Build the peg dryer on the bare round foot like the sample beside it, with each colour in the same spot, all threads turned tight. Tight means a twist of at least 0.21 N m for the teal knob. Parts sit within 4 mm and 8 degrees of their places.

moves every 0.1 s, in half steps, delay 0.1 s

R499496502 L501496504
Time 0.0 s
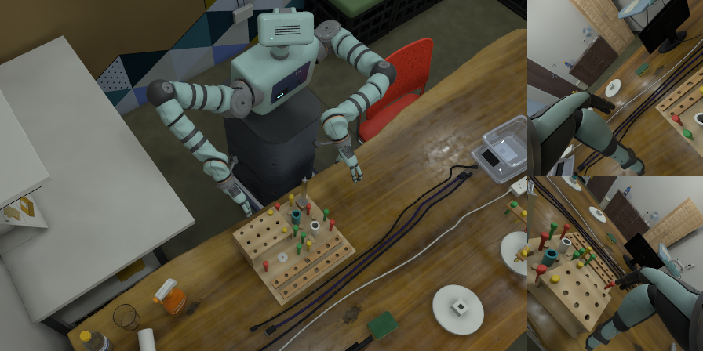C561 R468898444500600500564500423080t513490603i518589604m503590605e409811503 L561876465500600500436500577081t513510603i518411604m503411605e596837540

R499490504e506490495 L499490504e496488501
R501476504498500499500e512466495 L499474504498500499500e490464505
R499458504e514448496 L498456506e486442511
R498448506e513442498 L498448508e484436512
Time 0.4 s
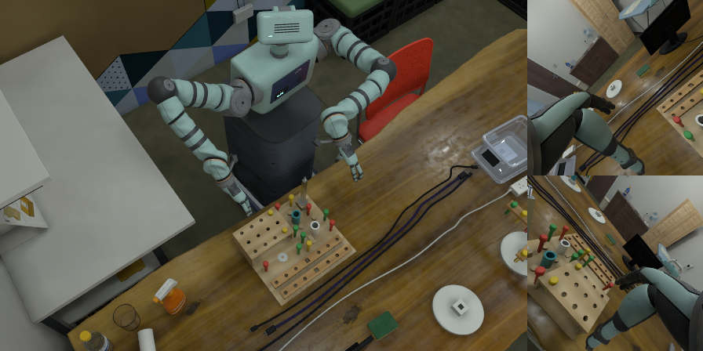C561 R468895444500600500564500423080t513490603i518589604m503590605e411808503 L561873465500600500436501577081t513510603i518411604m503411605e595833541

R498446506e511444497 L500446506e483440510
R499452502e506452493 L501454502e485450508
R500458500e501458490 L502462501e486458506
R500462500e501460488 L502464501e488460505
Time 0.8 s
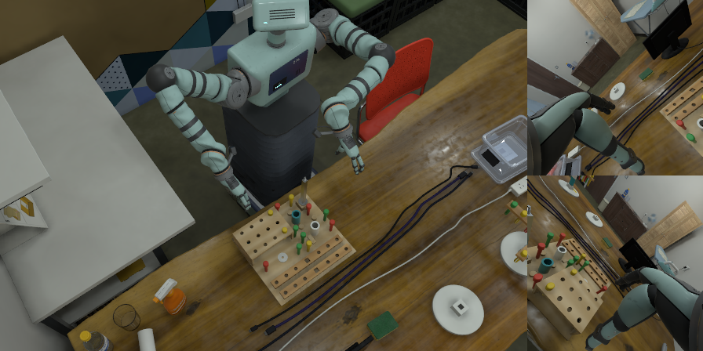C561 R468884445500600499564499423080t513490603i518589604m503590605e413795503 L561862465500600500436501577081t513510603i518411604m503411605e592820543

R502470501e499466483 L502472501e488462505
R501484502e501480484 Le491478502
R499494502500500500500e505494491 L501496502
Re505502497
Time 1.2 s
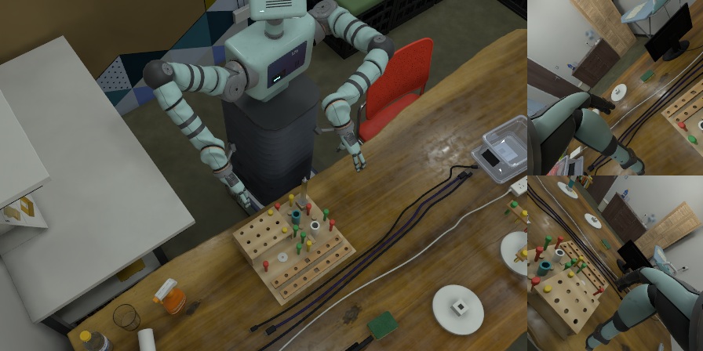C561 R468879444500600500564500423080t513490603i518589604m503590605e413787501 L561858465500600500436500577081t513510603i518411604m503411605e590812545

L501496502500500500500
hold
R500496506
R500498506500498500500
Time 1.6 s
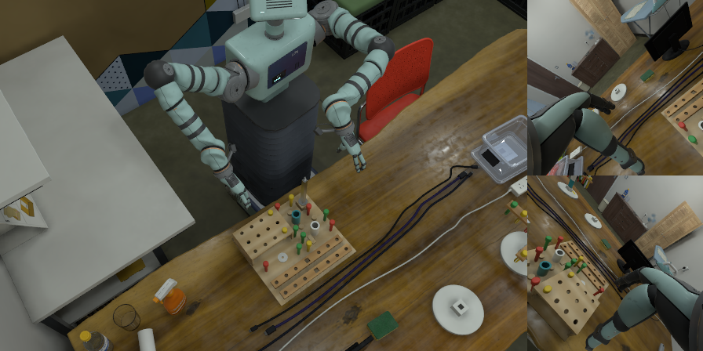C561 R468880444500600500564500423080t513490603i518589604m503590605e413787501 L561858465500600500436500577081t513510603i518411604m503411605e590812545

R506506508502494501500
R514520510502490501500
R521532514502482501500 L501496502
R528544519502476499500
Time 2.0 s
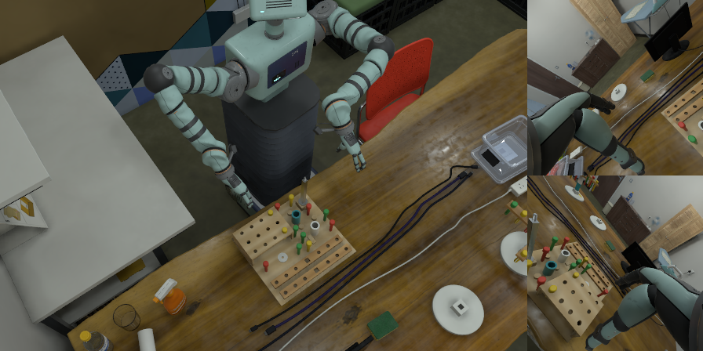C561 R470883445500600501569501427080t513490603i518589604m503590605e413789498 L561858465500600500436500577081t513510603i518411604m503411605e590812545

R536554525503472497500
R546560534504470493500
R555564541506470487500
R564562546506472481500
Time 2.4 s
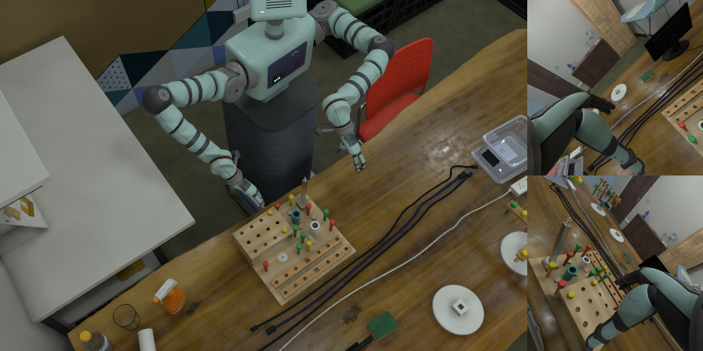C561 R479896451503600505583500444080t513490603i518589604m503590605e410802489 L561858465500600500436500577081t513510603i518411604m503411605e590812545

R571554548508478471500e486610461
R580544548513486464500e481624474
R581532544515498456500e480638490
R581520538516506451500e483652510
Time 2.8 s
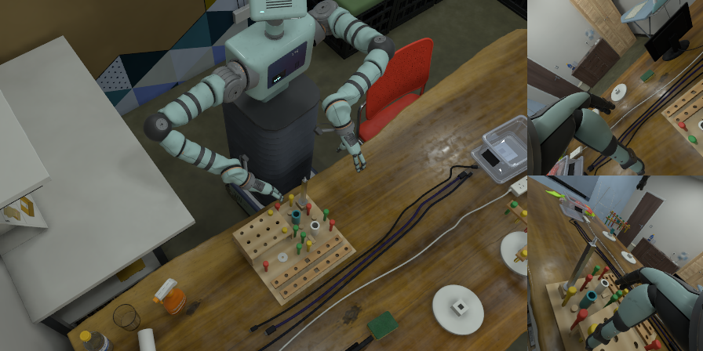C561 R499909461529595515587480455080t513490603i518589604m503590605e405834480 L561858465500600500436500577081t513510603i518411604m503411605e590812545

R573508530520514447500
R560502517520522447500
R544500505519530449500
R525498493518536451500
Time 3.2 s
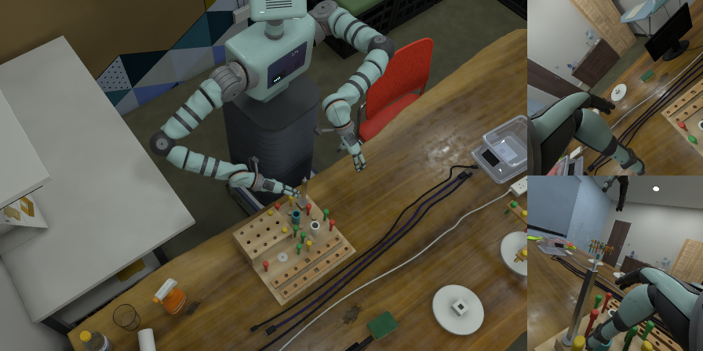C561 R512910465561577520570460442080t513490603i518589604m503590605e403859486 L561858465500600500436500577081t513510603i518411604m503411605e590812545

R502504480519544456500
R481512474518548459500
R461522470516552465500
R442532471517554472500
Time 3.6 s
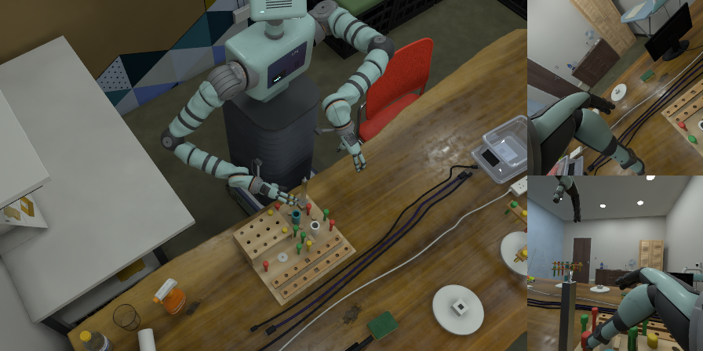C561 R512912460586551504532452418080t513490603i518589604m503590605e404886509 L561858465500600500436500577081t513510603i518411604m503411605e590812545

R428540477517556476500
R417546486516556480500
R412552495518554482500e555532626
R408550502520550483500e558522615
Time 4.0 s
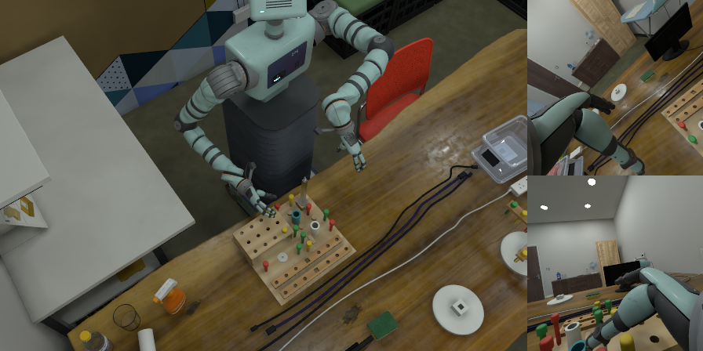C561 R493922454588536470483464408080t513490603i518589604m503590605e415901545 L561858465500600500436500577081t513510603i518411604m503411605e590812545

R408546509520548481500e558512600
R413542514518546480500e554504585
R422536519516540482500e549498568
R434528520511534482500e543498554
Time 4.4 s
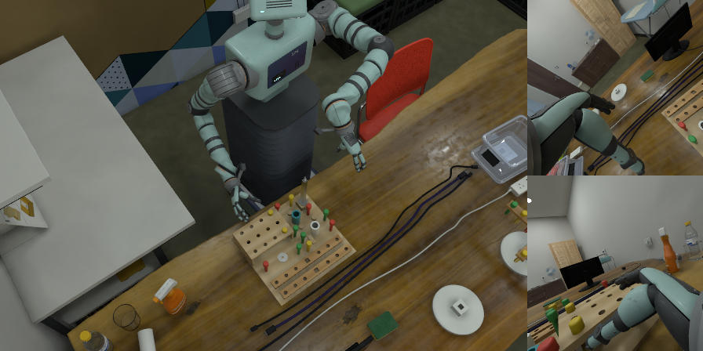C561 R475931455580531448453479414080t513490603i518589604m503590605e424902560 L561858465500600500436500577081t513510603i518411604m503411605e590812544

R449520518508526486500e534498539
R464512515507518490500e526498526
R481504509504510495500e515498513
hold
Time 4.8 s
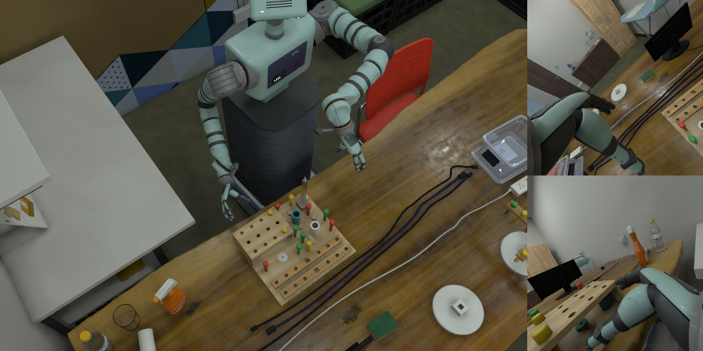C561 R465936459573527437437490423080t513490603i518589604m503590605e431901569 L561858465500600500436500577081t513510603i518411604m503411605e590812544

hold
hold
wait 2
R501494504
hold
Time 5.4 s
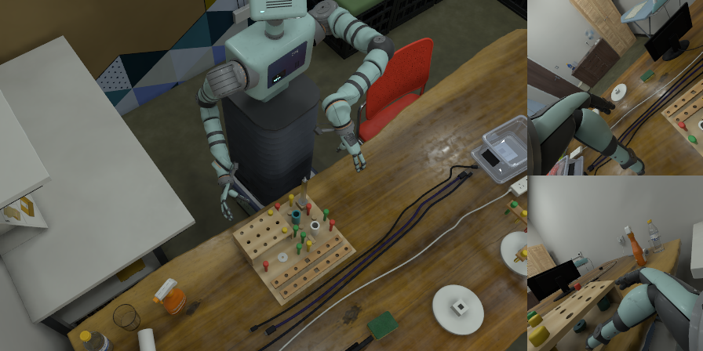C561 R465936459572527437437490423080t513490603i518589604m503590605e431901570 L561858465500600500436500577081t513510603i518411604m503411605e590812544

R501494502
hold
hold
R505518491t500502501i500498501m500498500
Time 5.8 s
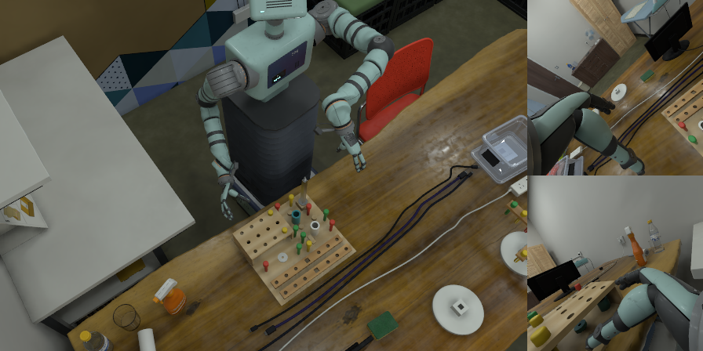C561 R465935459572527437437490423080t513490603i518589604m503590605e432901570 L561858465500600500436500577081t513510603i518411604m503411605e590812544

R512538479t500507501i500493501m500492500
R518538474t500511501i500489501m500488500
R519528476t500512500i500488500m500488500
R512514489t500512500i500489500m500488500
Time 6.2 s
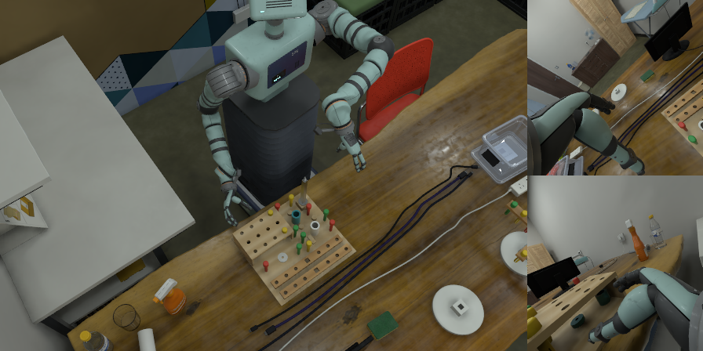C561 R468943454573527437437490423070t513498605i518580606m503581605e433904564 L561858465500600500436500577081t513510603i518411604m503411605e590812544

R504502499t500512500i500489500m500488500
Rt500505500i500497500m500498500
Rt501515499i500491499m500495499
Rt500503500i500497500m500497500
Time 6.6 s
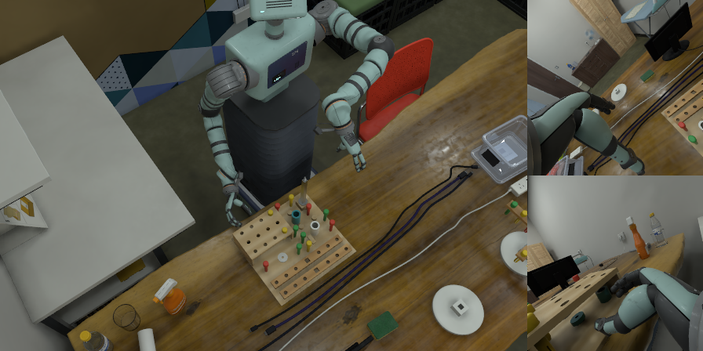C561 R469944453572527437437490423048t513509604i518570605m503571605e434906562 L561858465500600500436500577081t513510603i518411604m503411605e590812544

Rt500508500i500494500m500495500
R508500494t499497500i500501500m500498500
R525504480i500501500
R541510466
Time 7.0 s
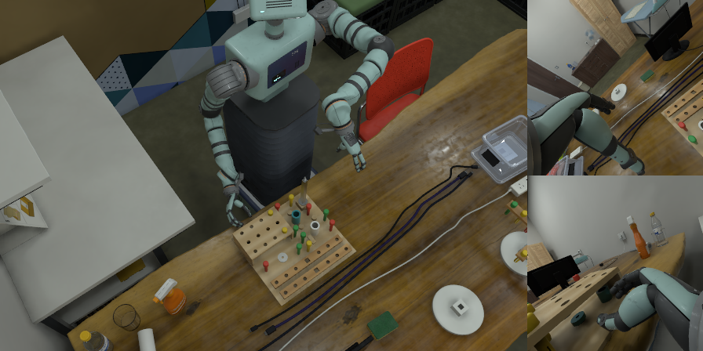C561 R470945451573527437437490423038t513515604i518565605m504567605e435906561 L561858465500600500436500577081t513510603i518411604m503411605e590812544

R554516457t500498500
R560518453e543524446
R560518451e542520443
R553516455
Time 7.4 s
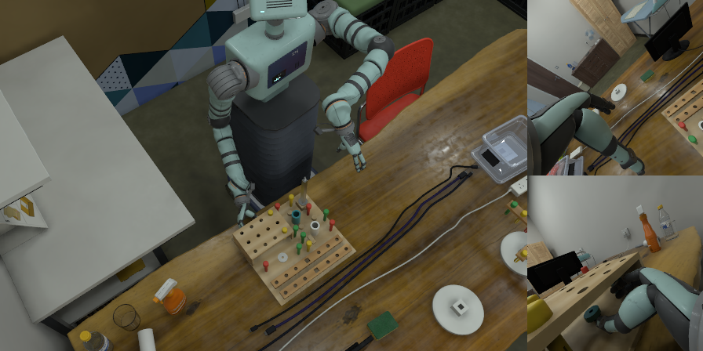C561 R482949441573526437437490423041t512512604i518567605m504567605e443911552 L561858465500600500436500577081t513510603i518411604m503411605e590812544

R544512465
R530506477
R515500492
hold
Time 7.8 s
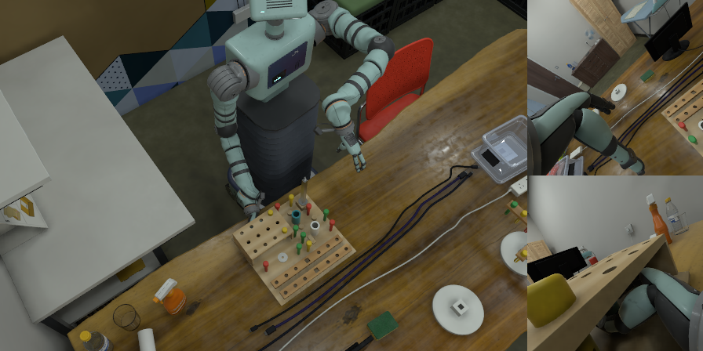C561 R490952434573527437437490423042t512512604i518567605m504567605e451914542 L561858465500600500436500577081t513510603i518411604m503411605e590812544

hold
hold
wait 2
R498498501
hold
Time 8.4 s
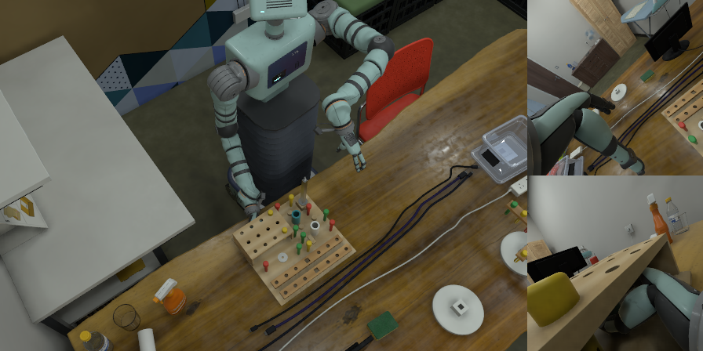C561 R490952434573527437437490423042t512512604i518567605m504567605e451914542 L561858465500600500436500577081t513510603i518411604m503411605e590812544

R499498502
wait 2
Rt500502500i500498500m500498500
Rt500508500i500492500m500493500
Rt500512500i500488500m500489500
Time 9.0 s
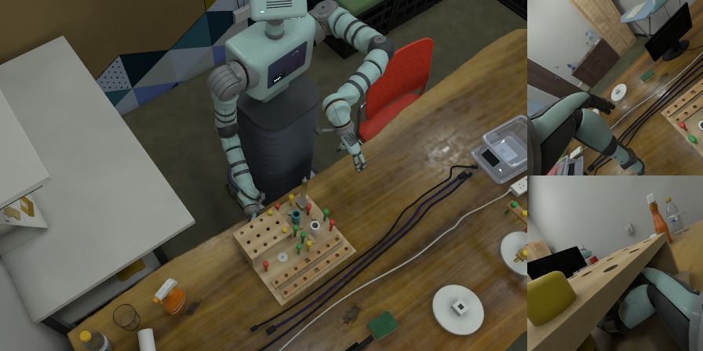C561 R490952434573527437437490423040t512513604i518566605m504566605e451914542 L561858465500600500436500577081t513510603i518411604m503411605e590812544

Rt500503500i500499500m500499500
Rt501508499i500496499m500498500
Rt501510497i500495498m500498499
Rt501511497i500493498m500496499
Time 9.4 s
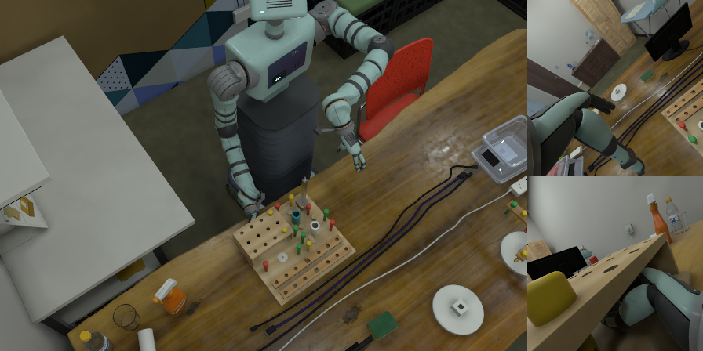C561 R490952434573527437437490423026t513521604i518559605m504561605e451914542 L561858465500600500436500577081t513510603i518411604m503411605e590812544

Rt500509498m500495499e490500493
Ri500498500m500493499e475498486
Rt499506499m500493498e464496481
Rt499507499m500492498e457494475
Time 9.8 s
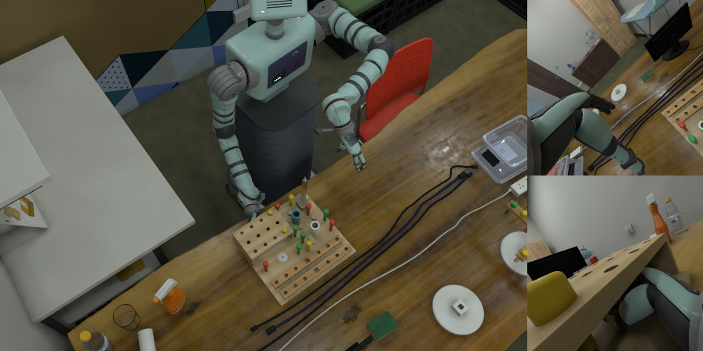C561 R490952434572527436437490423021t514524603i518554604m503562606e448914540 L561858465500600500436500577081t513510603i518411604m503411605e590812544

Ri500498500m500491497e453492468
R499496504e453490468
R492492512t499509498e464492487
R485488523e475494514
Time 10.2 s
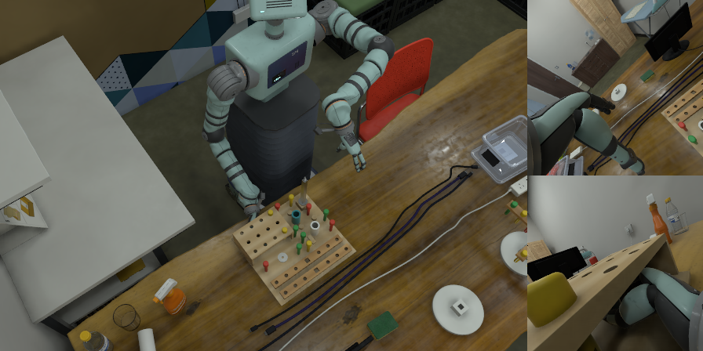C561 R490952434572527436437490423020t513524604i518553604m503561605e438912535 L561858465500600500436500577081t513510603i518411604m503411605e590812544

R480488532t499505499m501493498e478494525
R477492537t498503499e476492526
R475494536
R475496536t499506498
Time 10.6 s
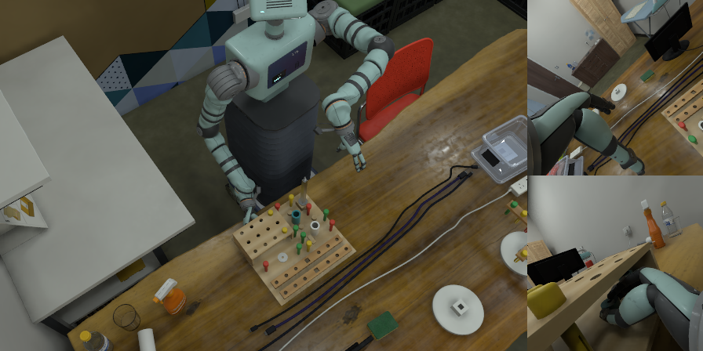C561 R485951441572527437437490423021t513523604i518552604m503561605e433910539 L561858465500600500436500577081t513510603i518411604m503411605e590812545

R477496537t500509498i500499500
R477496537t500506499i500501501m501494499
R475496536t500507498i499500500m501493498
R475496536t500508498i499498499
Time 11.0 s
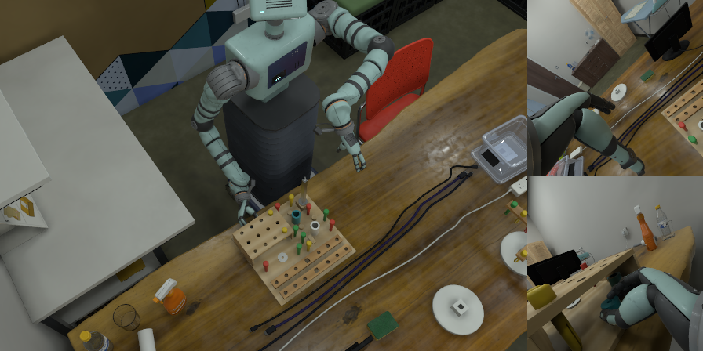C561 R480951448572527437437490423021t513523604i518552605m504561606e427908545 L561858465500600500436500577081t513510603i518411604m503411605e590812545

R477492535t500509498
R477482529i500497499m500491498
R470452510
R460420495t500510497m500491497
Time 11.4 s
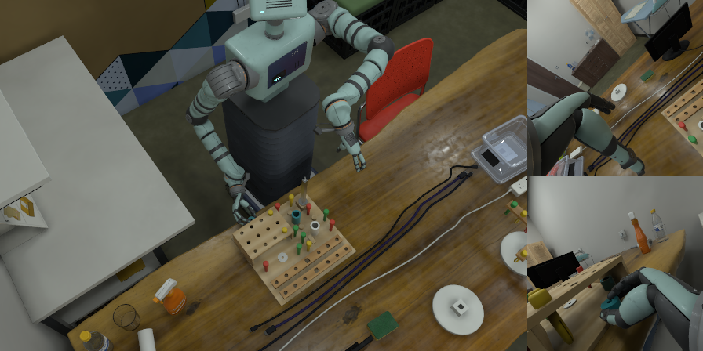C561 R474948455572527437437490423020t513523604i517552604m503561606e422904551 L561858465500600500436500577081t513510603i518411604m503411605e590812544

R448400485
R439390482t500512497i500498500e468468530
R437384482t500513496i500497499m501490496e436452504
R437382480t500514496i500496499
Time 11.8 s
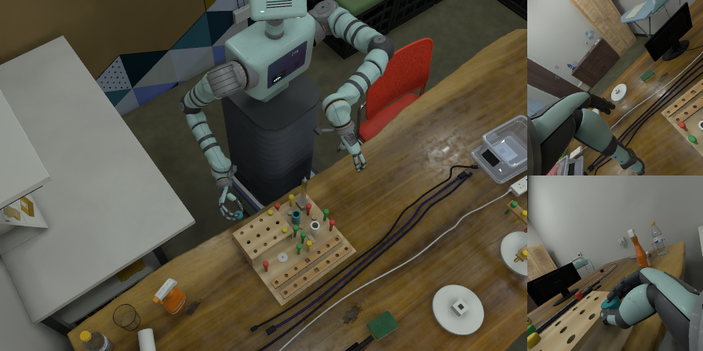C561 R462926451572527437437490423019t513524604i518550604m503561606e416898559 L561858465500600500436500577081t513510603i518411604m503411605e590812544

R437384480m501489496
R439388480
R447394480
R458406479
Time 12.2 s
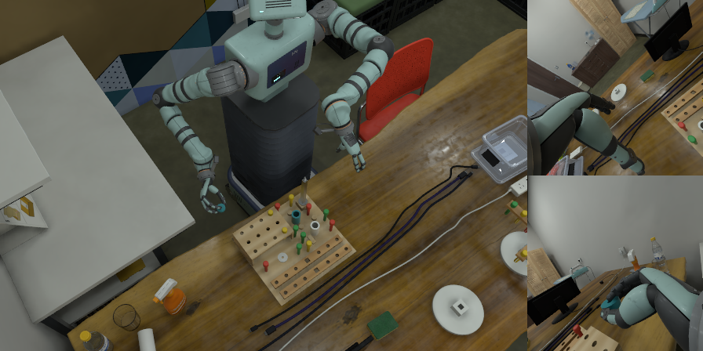C561 R448902447573528437437490423017t513524604i518549603m504561606e394879552 L561858465500600500436500577081t513510603i518411604m503411605e590812544

R484440475498504499500
R513480468498506499500i500499500e496504455
R545522461498508499500e523556444
R570556460500510500500t500512497
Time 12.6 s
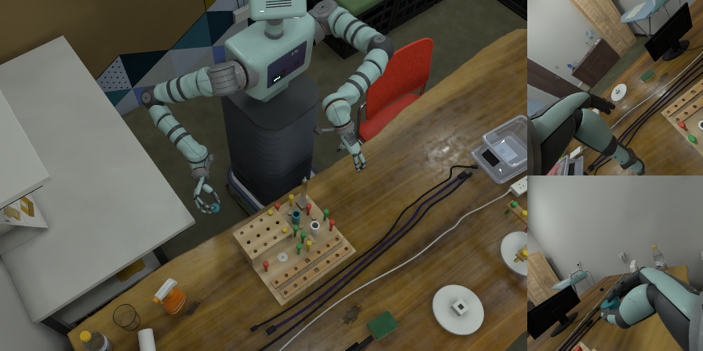C561 R447893440571527435435490425017t513524604i518549604m504561606e387868543 L561858465500600500436500577081t513510603i518411604m503411605e590812545

R585572464500512500500t499510498i500501500m500489497
R591576472500510500500t499511497i499500500
R594576486500510500500
R597576497500510500500t499510497i500501500m501491497e604592493
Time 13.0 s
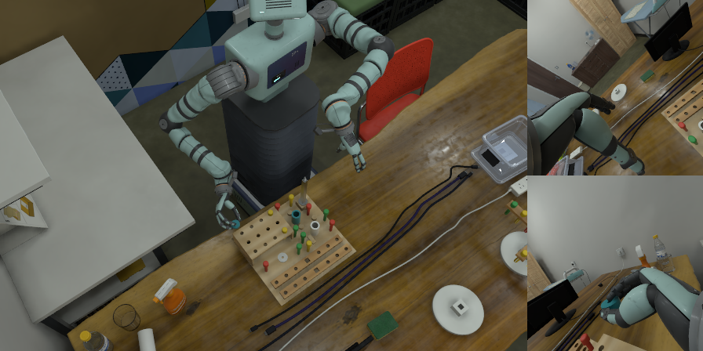C561 R466910432566526429429490430018t513524604i518549604m503561606e400889531 L561858465500600500436500577081t513510603i518411604m503411605e590812545

R596576505502508501500t499509498e608578500
R591572510502508501500t499508498i500501500
R566558509m501490497
R540542507500502500500m501489496
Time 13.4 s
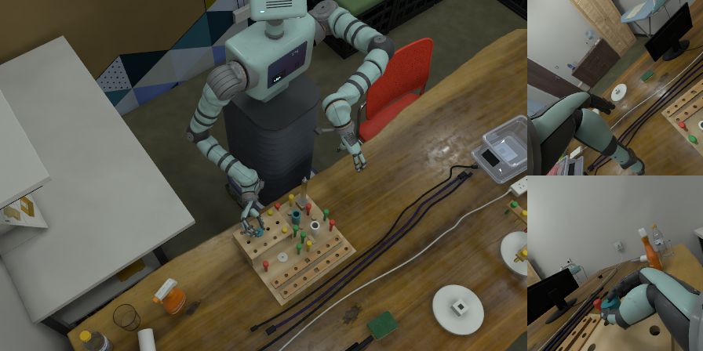C561 R486926432561526425424490435018t512524604i518550604m503561606e424907530 L561858465500600500436500577081t513510603i518411604m503411605e590812545

R515522504
R503504503t499505499i500503501m500491497
hold
Rt500506498m500491497
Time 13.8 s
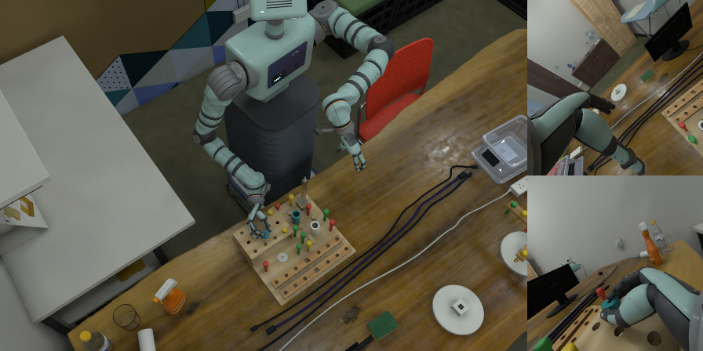C561 R489931432560526425424490436019t512523604i518551604m503561606e430909530 L561858465500600500436500577081t513510603i518411604m503411605e590812545

R499498502i500501500
R499508502493502502500
R503516505487502502500t500508498i500498499
R503512505489500501500t500510498m501491497
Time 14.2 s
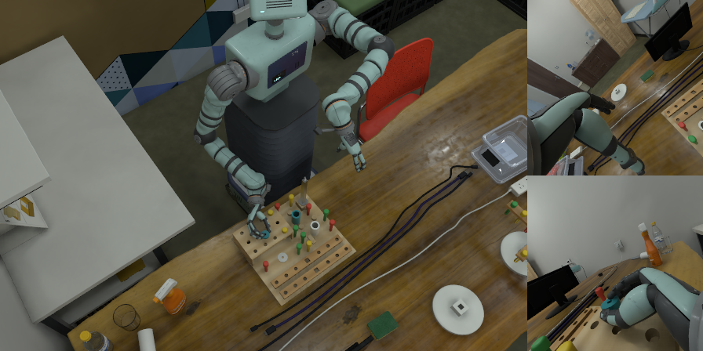C561 R489933432559525423424487437020t512523604i518552604m503560605e430909530 L561858465500600500436500577081t513510603i518411604m503411605e590812545

R501504502i500498500
hold
Rt500512497i500497499m500490497
Rt500513497i500496499
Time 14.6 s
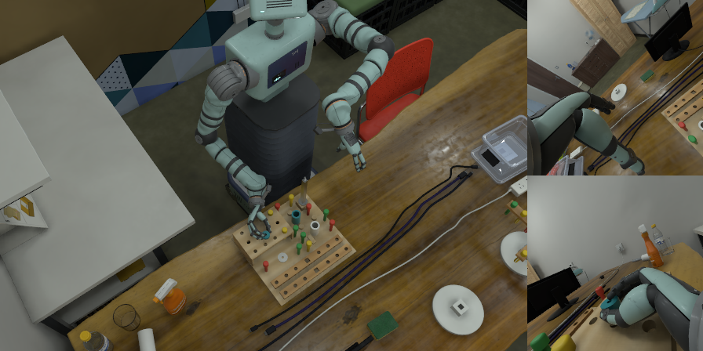C561 R489934432559522423424485437020t513523604i518551604m504560605e432910530 L561858465500600500436500577081t513510603i518411604m503411605e590812545

Rt500514496m500489497
Rt500510497i499497499m500492497
Rt500503499i499500500m500497499
Rt500499500i500501500m500501500
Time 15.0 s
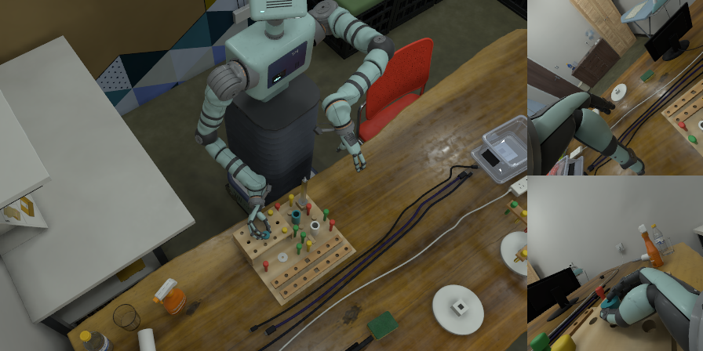C561 R490934432559522423424485437019t513524604i518550604m503560606e432910530 L561858465500600500436500577081t513510603i518411604m503411605e590812544

Rt500498500i500502500
Rt499498500i500503500m500502500
Rt499497500i500504500m500502500
Rt500494500i500509501m500506500
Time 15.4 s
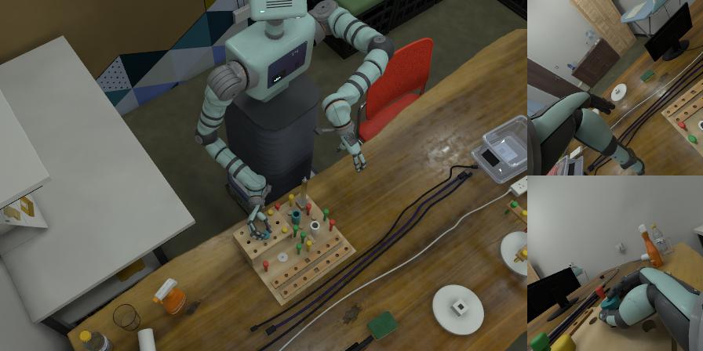C561 R489934432559522423424485437023t513521604i518552604m503563606e432910530 L561858465500600500436500577081t513510603i518411604m503411605e590812544

Rt500491500i500515501m500509499
Ri499516501m501509499
Ri499510500m500505499
Ri500502500m500499500
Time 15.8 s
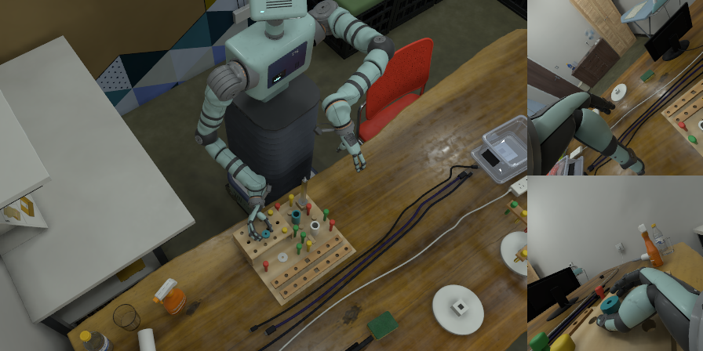C561 R489934432559522423424485437043t513514604i518568605m504572605e432910530 L561858465500600500436500577081t513510603i518411604m503411605e590812545

Ri500498500m500496500
R498496506i500497500m500495500
R491488516
R486476521
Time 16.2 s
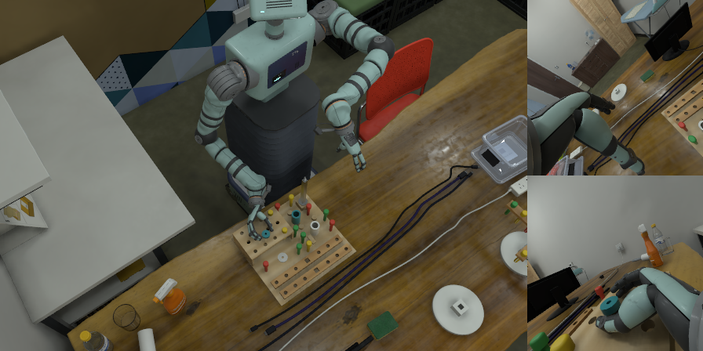C561 R489934433559522423424485437043t513512604i518567605m504568605e431910530 L561858465500600500436500577081t513510603i518411604m503411605e590812545

R497452497
R516426467
R527412452
R531408444
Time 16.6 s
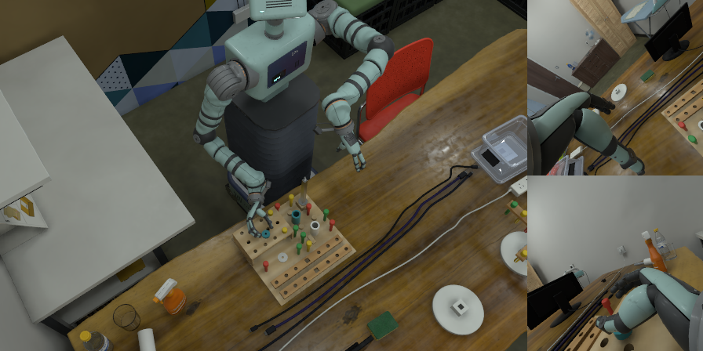C561 R490922430560522423424485437042t513512604i518567605m503567605e430909530 L561858465500600500436500577081t513510603i518411604m503411605e590812545

R533406445
R532406447
R530410448
R527416452
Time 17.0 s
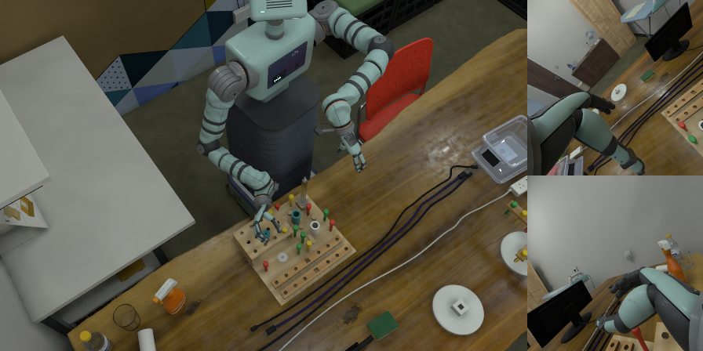C561 R497903417560522423424485437042t513512604i518567605m503567605e435909517 L561858465500600500436500577081t513510603i518411604m503411605e590812545

R523436465
R515456477
R505474489
hold
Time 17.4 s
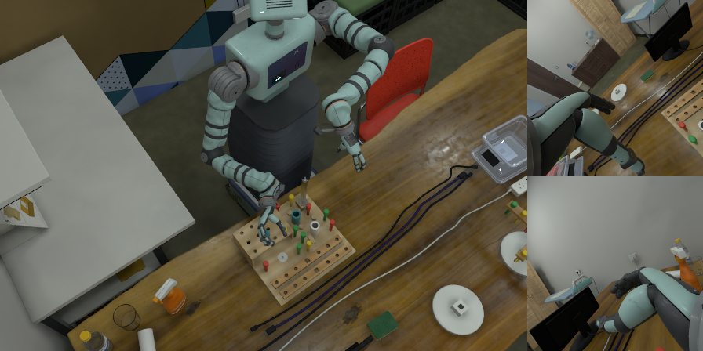C561 R501891409559522423424485437042t513512604i518567605m503567605e440906505 L561858465500600500436500577081t513510603i518411604m503411605e590812545

R499496504500500500500
hold
R501496504
B500499495
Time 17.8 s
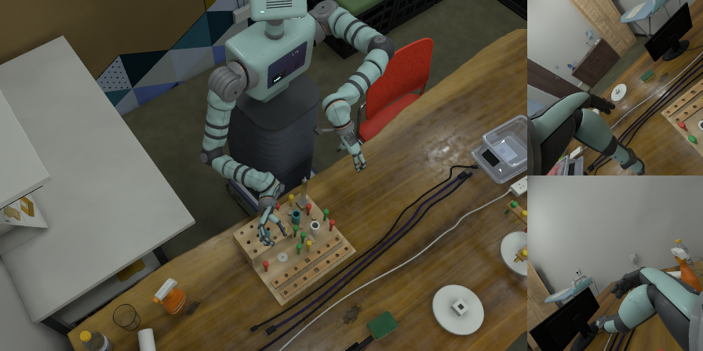C561 R501890409559523423424485437042t513512604i518567605m503567605e440906504 L561858465500600500436500577081t513510603i518411604m503411605e590812545

B500497486
B500495476
B500494466
B500492457
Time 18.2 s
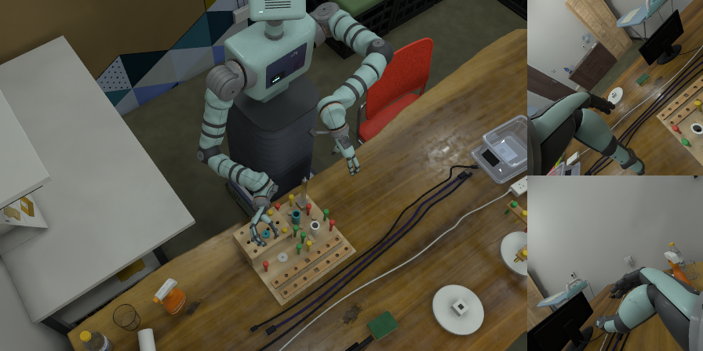C561 R491890408555523420421485441042t513512604i518567605m503567605e436906505 L554858461500600500440500580081t513510603i518411604m503411605e587812540

B501490449
B501488442
B500487435
B499486430
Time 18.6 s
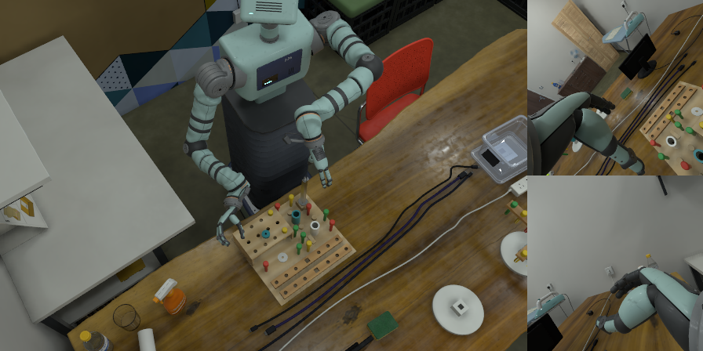C561 R460890409542523412412485455042t513512604i518567605m503567605e422906513 L531858450500600500454500589081t513510603i518411604m503411605e577812524

B500486425
L500496506500500500500 B500485423
B500485421
B500484421
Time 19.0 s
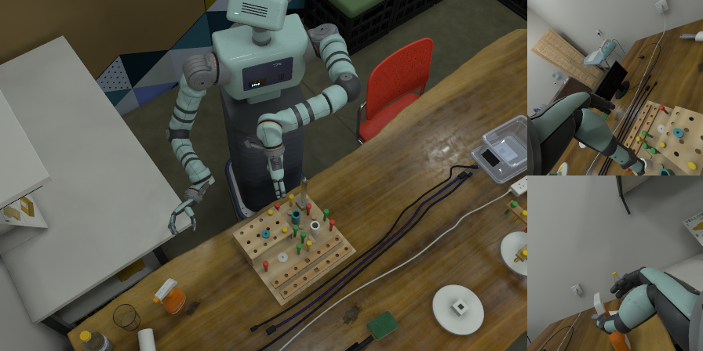C561 R417890418520523405404485476042t513512604i518567605m503567605e404906528 L495858443500600500475500597081t513510603i518411604m503411605e558812504

B500484421
B500485424
R501496502 B500486427
B500487432
